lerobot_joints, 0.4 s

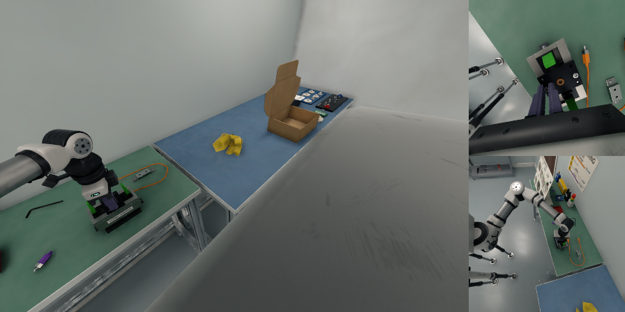R joints -46 110 91 106 72 84 -131, 715 -66 86, 0 0 -100, 95 -30 0, 9. Torso joints 587. Base. Camera 225 -65 539, 50 -59 -64, -76 -65 0
{"j1.pos": -46.5, "j2.pos": 109.5, "j3.pos": 91.0, "j4.pos": 106.2, "j5.pos": 71.6, "j6.pos": 83.8, "j7.pos": -131.1, "grip.pos": 8, "t1.pos": 587.2, "forward.pos": 0.0, "left.pos": 0.0, "turn_left.pos": 0.0}

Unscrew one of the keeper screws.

{"j1.pos": -46.4, "j2.pos": 112.4, "j3.pos": 93.2, "j4.pos": 106.2, "j5.pos": 69.2, "j6.pos": 81.2, "j7.pos": -155.2, "grip.pos": 22, "t1.pos": 587.1, "forward.pos": 0.0, "left.pos": 0.0, "turn_left.pos": 0.0}
